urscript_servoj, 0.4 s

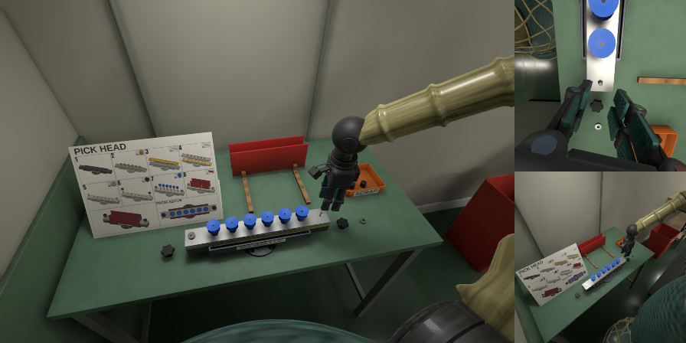R joints 162 57 -3 134 99 51 -19, 485 -407 1004, 0 2 -100, 90 -44 -1, 36. Torso joints 724. Base. Head -22 44. Camera 126 -32 1577, 67 -27 -70, -38 -93 0
servoj([2.8204, 0.9920, -0.0559, 2.3449, 1.7360, 0.8894, -0.3264])
rq_move(173)
set_torso([0.724])
set_base([0.000, 0.000, 0.0000])
set_head([-0.3844, 0.7684])

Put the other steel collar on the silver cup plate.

servoj([2.9258, 0.8463, -0.4044, 2.2602, 1.8844, 0.6679, -0.6566])
set_base([0.000, 0.000, 0.0008])
